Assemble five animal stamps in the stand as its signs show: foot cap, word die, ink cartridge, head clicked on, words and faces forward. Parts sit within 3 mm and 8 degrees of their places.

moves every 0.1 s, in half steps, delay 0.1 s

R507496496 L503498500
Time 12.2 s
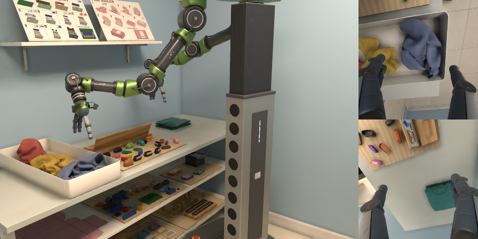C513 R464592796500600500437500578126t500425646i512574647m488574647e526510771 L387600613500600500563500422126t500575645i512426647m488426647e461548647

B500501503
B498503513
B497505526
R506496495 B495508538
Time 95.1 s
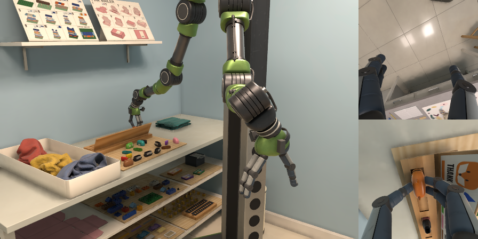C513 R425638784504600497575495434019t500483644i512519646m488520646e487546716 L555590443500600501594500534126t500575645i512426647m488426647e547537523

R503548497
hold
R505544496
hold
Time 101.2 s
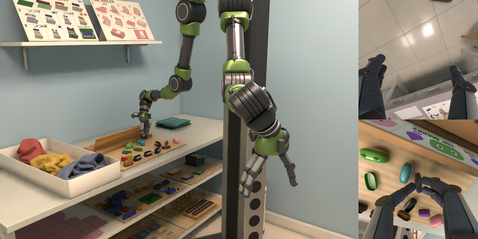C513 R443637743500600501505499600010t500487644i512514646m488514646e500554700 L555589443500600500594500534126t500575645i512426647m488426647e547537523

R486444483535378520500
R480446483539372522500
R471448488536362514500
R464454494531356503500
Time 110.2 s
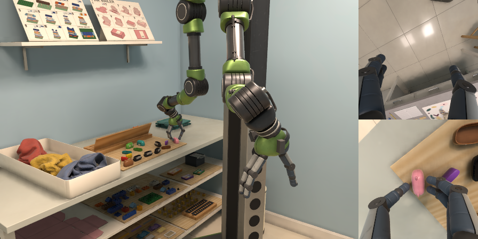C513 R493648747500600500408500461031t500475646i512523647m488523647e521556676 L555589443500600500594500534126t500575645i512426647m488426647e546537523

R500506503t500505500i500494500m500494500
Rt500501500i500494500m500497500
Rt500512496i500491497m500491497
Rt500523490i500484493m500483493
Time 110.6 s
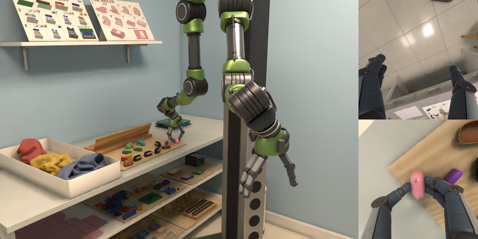C513 R493649747500600500408500461024t500477646i512518647m488519647e520556676 L555589443500600500594500533126t500575645i512426647m488426647e546537523

Rt500532483i500477489m500476489
hold
R500494503t500530485i500476489m500475489
R496478501
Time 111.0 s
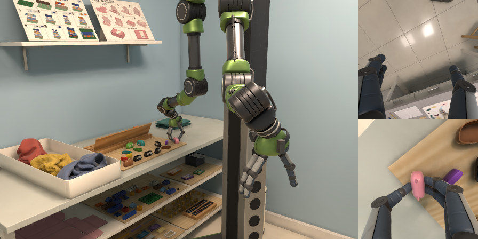C513 R493649747500600500408500461020t500481644i512518647m488518647e520556676 L555589443500600500594500533126t500575645i512426647m488426647e546537523

R481460503499492498500t500529486
R459444504498476501500
R434436503498456501500
R412436504498438501500
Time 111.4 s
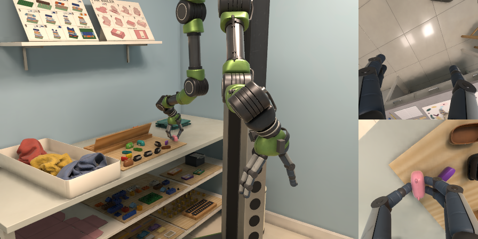C513 R489643747500600500411500455020t500481644i512518647m488518647e522556676 L555589443500600500594500533126t500575645i512426647m488426647e546537523

R398438503498428501500
R388444503497422503500
R383448505497420503500
R380452504497418503500
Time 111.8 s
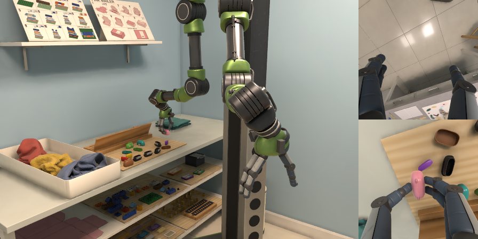C513 R473633748500600499435499424020t500481644i512518647m488518647e521556678 L555589443500600500594500533126t500575645i512426647m488426647e546537523

R379456506497418503500
R379458506497418503500
R377460507497420503500
R377464507498420501500
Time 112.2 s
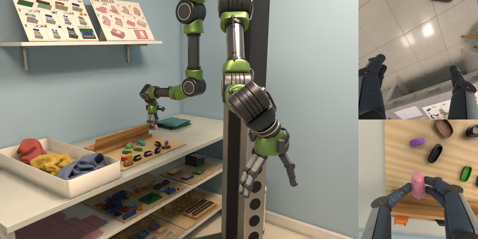C513 R453626748500600497475497403020t500481644i512518647m488518647e516557683 L554589443500600500594500533126t500575645i512426647m488426647e546537523

R376470505498420501500
R375478504497418500500
R372488504496418501500
R374502502496418501500
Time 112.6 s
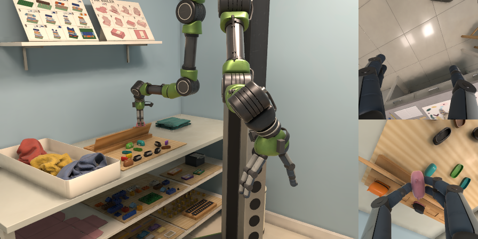C513 R433621749502600496519496402020t500481644i512518647m488518647e506556690 L555589443500600500594500534126t500575645i512426647m488426647e547537523

R374514502497418503500
R377526500498420501500
R384534499498426501500
R397536499498436501500
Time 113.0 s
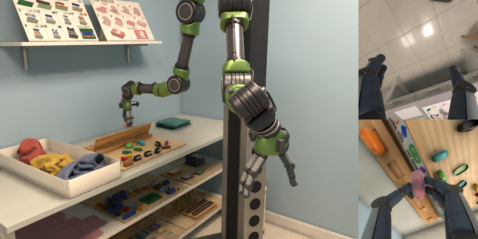C513 R412624749504600496560494420020t500481644i512518647m488518647e493553697 L554589443500600500594500534126t500575645i512426647m488426647e547537523

R421532499498454501500
R446522498
R472514500
hold
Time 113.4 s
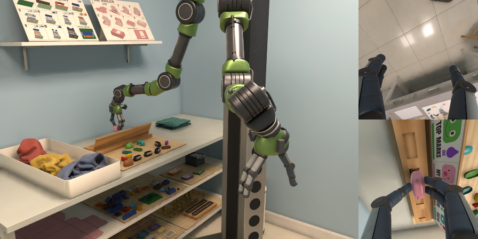C513 R400629749505600496578493438020t500481644i512518647m488518647e484550701 L554589443500600500594500533126t500575645i512426647m488426647e547537523

R498502501
hold
hold
R501500502500498500500
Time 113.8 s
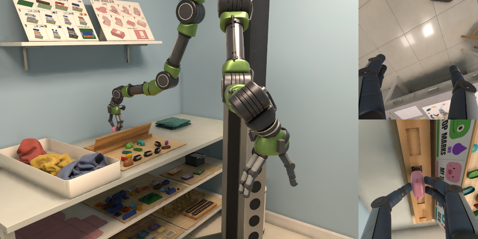C513 R399629749505600496578494438020t500481644i512518647m488518647e483549701 L555589443500600500594500534126t500575645i512426647m488426647e547537523

Rt500528487m500474488
hold
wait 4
R503498500
hold
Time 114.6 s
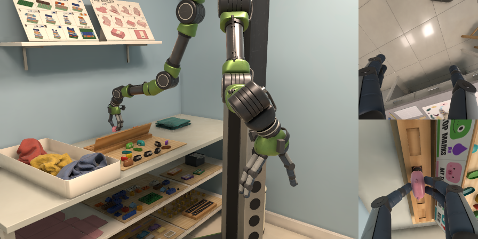C513 R399629749505600496579494439020t500480644i512518647m488518647e483549701 L554589443500600500594500534126t500575645i512426647m488426647e547537523

hold
hold
R502516496
R502532493
R502544493501500502500
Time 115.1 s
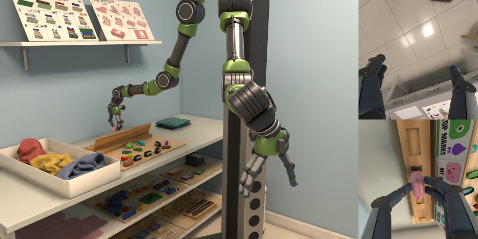C513 R399630749505600496579494439020t500480644i512518647m488518647e483549701 L555589443500600500594500533126t500575645i512426647m488426647e547537523

R502546499
R502542499i500475488
R501536502
R503532500498502501500
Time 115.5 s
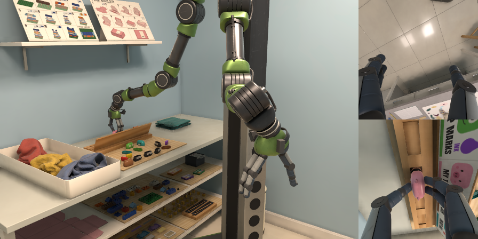C513 R399637748505600497579494439020t500480644i512518646m488518647e481548702 L554589443500600500594500533126t500575645i512426647m488426647e547537523

R501530502
R503532500
R503540500
R504540499t500529485i500476489m500475489
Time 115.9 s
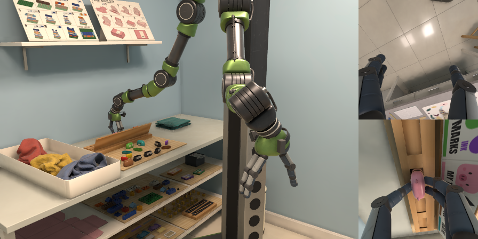C513 R399640748503600497578495438020t500481644i512518646m488519646e479547703 L555590443500600501594500533126t500575645i512426647m488426647e547537523

hold
hold
R506534498
hold
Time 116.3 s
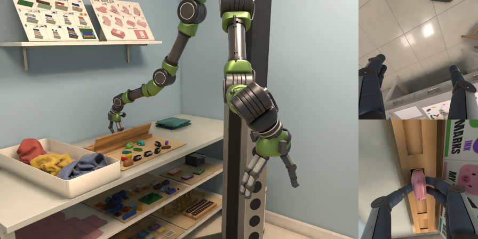C513 R398640749503600497578495438020t500483643i512520645m488520646e478546704 L555590443500600500594500533126t500575645i512426647m488426647e546537523

hold
R507516496t500514495i500486496m500486496
R507502496t500500501i500499500m500499500
R507500496t500499500i500501500m500501500
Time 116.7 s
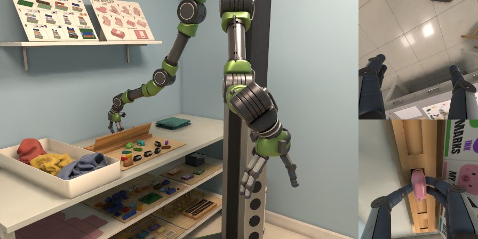C513 R398640749504600496578495438022t500481643i512520646m488521646e478547704 L555590443500600500594500534126t500575645i512426647m488426647e546538523

R506498498t500498499i500503500m500503500
R503484500500500500500t500498499i500504500m500503500
R503462503501500502500t500492501i500508500m500508500
R515436503501504504500t500489502
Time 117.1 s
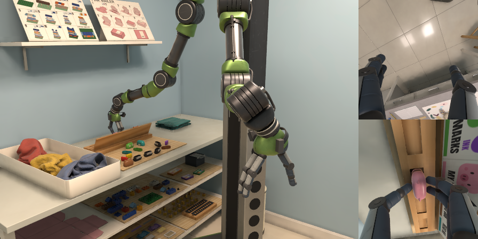C513 R398638748504600496578494438030t500478643i512525646m488525646e481548702 L554589444500600500594500534126t500575645i512426647m488426647e547537523

R537416500500510503500t500491502i500506500
R571416495501516502500i500503501m500503501
R599422490501518502500t500498501
R625442486501520502500
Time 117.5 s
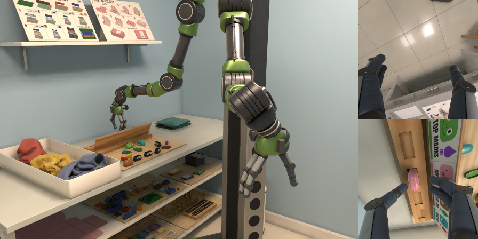C513 R407626748502600497574496433045t500469645i512531646m488531647e493553696 L555589443500600500594500534126t500575645i512426647m488426647e547537523

R638462483500520500500
R645484479500522500500t500499500
R647500478502522499500
R645518477502522499500
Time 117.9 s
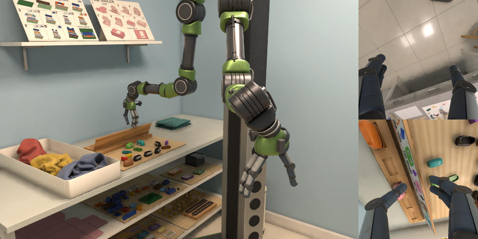C513 R429621744501600497566497425046t500468645i512531647m488531647e512557686 L555589443500600500594500534126t500575645i512426647m488426647e547537523

R642530476502522499500
R641540478500520500500
R638548477501520502500
R638552480503520500500
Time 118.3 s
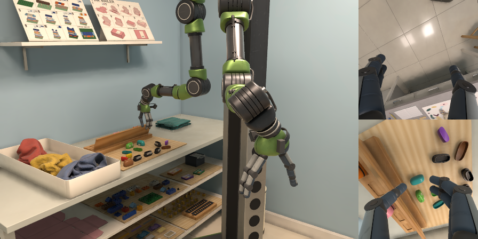C513 R451626740500600498557498418047t500467645i512531647m488531647e528555674 L555589443500600500594500533126t500575645i512426647m488426647e547537523

R638554480503522500500
R636552481503522500500
R635552480503522500500
R626550482502520499500
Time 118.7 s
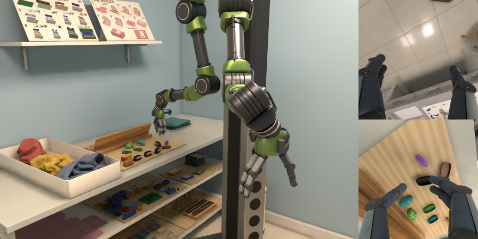C513 R473635736500600499546500411047t500467645i512531647m488531647e536551661 L555589443500600500594500533126t500575645i512426647m488426647e546537523

R614546482502516499500
R587538489502512499500
R562528492
R534516497
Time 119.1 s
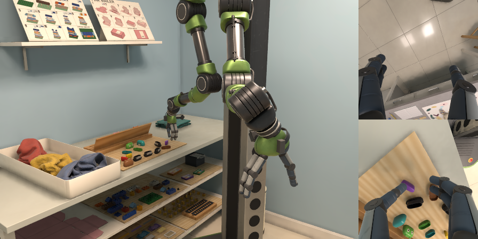C513 R488641733500600500539500408047t500467645i512531647m488531647e535548651 L555589443500600500594500534126t500575645i512426647m488426647e546537523

hold
R507502502500500500500
hold
hold
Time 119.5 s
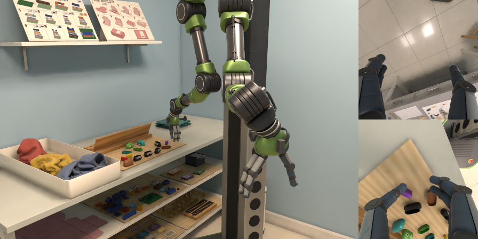C513 R490642733500600500539500408047t500467645i512531647m488531647e534548649 L555589443500600500594500533126t500575645i512426647m488426647e546537523

hold
hold
B504502500
B515509500
B528517500
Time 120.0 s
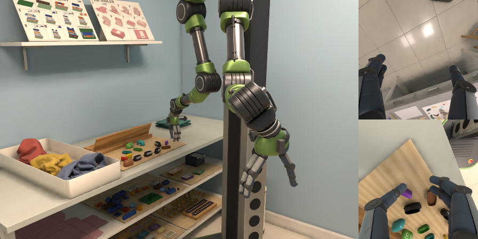C513 R490642732500600500539500408047t500467645i512531647m488531647e532548647 L554589443500600500594500533126t500575645i512426647m488426647e545537521

B536522499
B536521499
B528516499
hold
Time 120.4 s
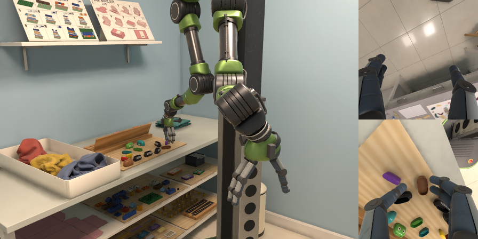C513 R479642719500600501539500408047t500467645i512531647m488531647e522548634 L542590429500600501594500533126t500575645i512426647m488426647e534537508

hold
hold
hold
hold
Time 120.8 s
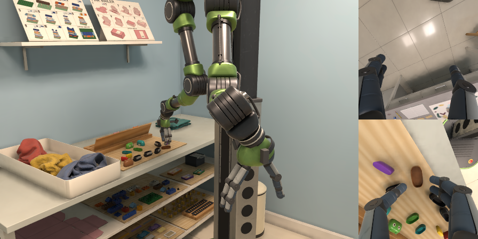C513 R478642719500600500539500408047t500467645i512531647m488531647e521548635 L543588430500600500594500533126t500575645i512426647m488426647e534538509

hold
hold
hold
hold
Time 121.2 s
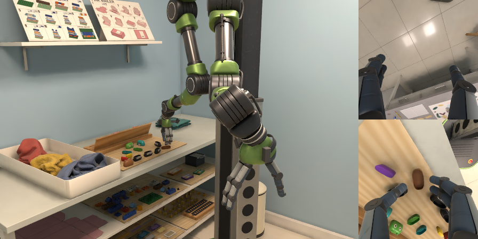C513 R478642718500600500539500408047t500467645i512531647m488531647e522548634 L541590428500600501594500533126t500575645i512426647m488426647e534537508

hold
hold
hold
hold
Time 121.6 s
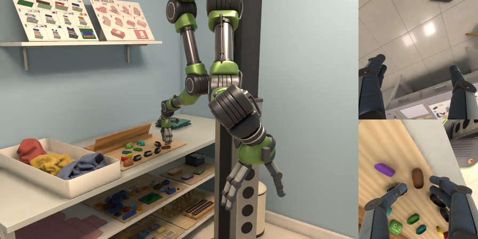C513 R478642719500600500539500408047t500467645i512531647m488531647e522548634 L542589429500600500594500533126t500575645i512426647m488426647e534537508

hold
R500518503t500505500i500495500m500494500
R502536506
R504546507i500495500m500494499 L502496506
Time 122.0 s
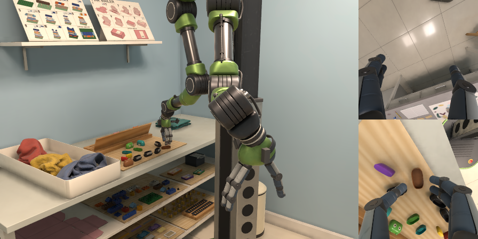C513 R478643718500600500539500408042t500470645i512529647m488529647e521548635 L541590428500600501594500533126t500575645i512426647m488426647e534537508

R502540506500498500500t500505500i500495500m500494500
R501528504i500495500m500494500
Rt500504500i500495500m500495500
Rt500504500i500495500m500494500
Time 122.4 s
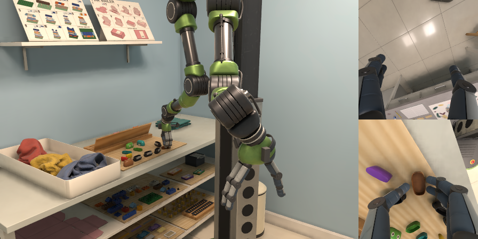C513 R478649719500600500539500408030t500475645i512523647m488522647e520549637 L542589429500600500594500533126t500575645i512426647m488426647e534537508

Rt500504500i500495500m500495500
Rt500499500i500495500m500499500
Rt500501500i500499500m500498499
Rt500504499i500498499m500496499
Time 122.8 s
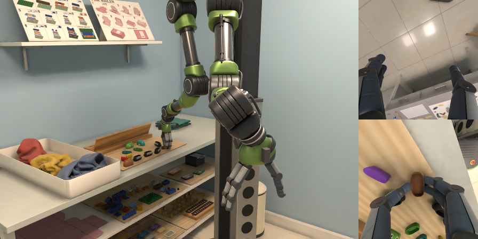C513 R478650718500600500540500408026t500476646i512519647m488519647e519549637 L542589428500600500594500533126t500575645i512426647m488426647e534537508

Rt500509497i500496498m500494498
Rt500510497i500494498m500493498
hold
Rm500492498
hold
Rt500508498
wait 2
R495484504
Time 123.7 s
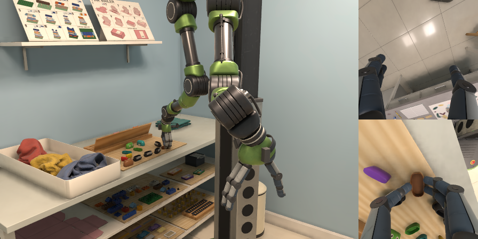C513 R478650719500600500540500408023t500478645i512519646m488518647e520549637 L542589428500600500594500533126t500575645i512426647m488426647e534537508

R488466505
R465446508500496500500
R439434512498490501500
R411428518497484500500
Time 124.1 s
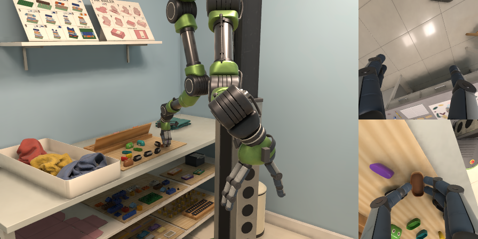C513 R475644719500600500541500409023t500478645i512519646m488518647e522549638 L542589428500600500594500533126t500575645i512426647m488426647e534537508

R388430522497482500500
R373434524499480498500
R365440523500480500500
R362444523498478501500
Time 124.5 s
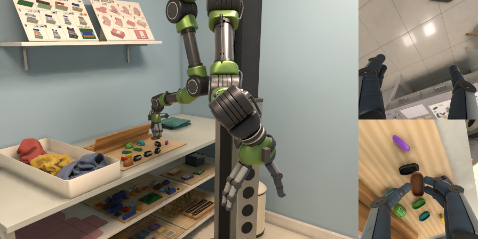C513 R458633723501600500550499413023t500478645i512519646m488518647e522553650 L542589429500600500594500533126t500575645i512426647m488426647e534537508

R360448524498478501500
R360452524497478500500
R358456524497478500500
R358464524497478500500
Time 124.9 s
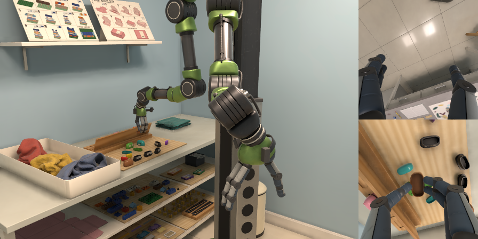C513 R435625727501600500560499420023t500478645i512519646m488518647e511556663 L542589428500600500594500533126t500575645i512426647m488426647e534537508

R355472523498478501500
R355492521498478501500
R355512518498478501500
R364540513500478500500
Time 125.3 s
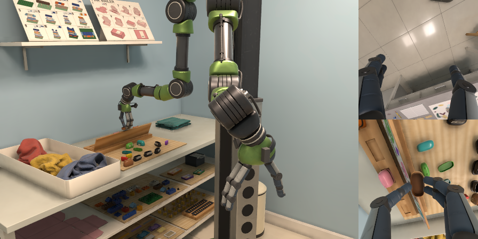C513 R412621730501600499569498428023t500478645i512519646m488518647e494556675 L542589428500600500594500533126t500575645i512426647m488426647e534537508

R374562509500478500500
R393572504498482501500
R412570501498484501500
R440554501
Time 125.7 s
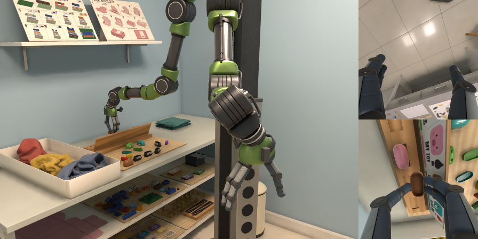C513 R392631732502600499577497436023t500478645i512519646m488518647e476552683 L541589429500600500594500533126t500575645i512426647m488426647e534537508

R463536500
hold
hold
hold
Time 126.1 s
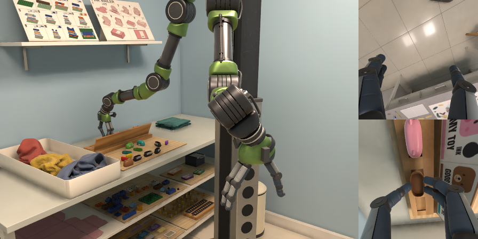C513 R386637732502600498579497439023t500478645i512519646m488518647e471549686 L542589429500600500594500533126t500575645i512426647m488426647e534537508

R501500502
hold
hold
hold
R503512500501498502500
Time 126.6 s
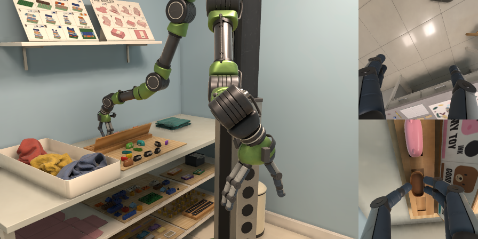C513 R386637732502600499579498439023t500478645i512519646m488518647e471549686 L542589429500600500594500533126t500575645i512426647m488426647e534537508

R505524496504496505500
R505530496
R503528497
R503522500
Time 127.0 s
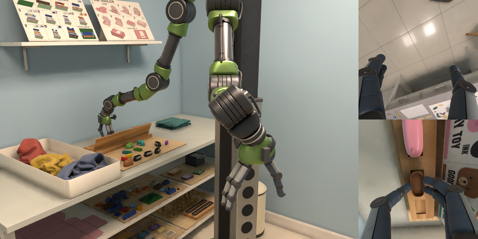C513 R386641731500600500580500440023t500478645i512519646m488518647e470549686 L542589429500600500594500533126t500575645i512426647m488426647e534537508

R501514502
R501508502
hold
hold
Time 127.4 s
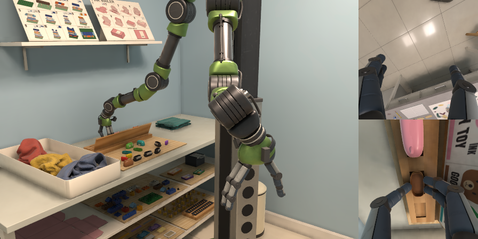C513 R386643731500600500580500440023t500478645i512519646m488518647e470549686 L542589429500600500594500533126t500575645i512426647m488426647e534537508

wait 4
R501498502
hold
hold
hold
Rt500504499i500497499m500496499
R501502502t500499500i500499500m500499500
Rt500498500i500502500m500502500
